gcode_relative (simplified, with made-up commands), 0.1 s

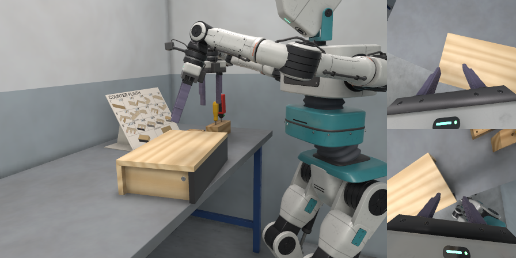R 383 -266 246, 0 0 -100, -96 -28 0, 70. L 611 31 250, 34 -8 -94, -24 -97 0, 70. Base. Camera 846 972 420, -29 -93 -21, -95 30 -3

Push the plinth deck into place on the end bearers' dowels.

G4 P0
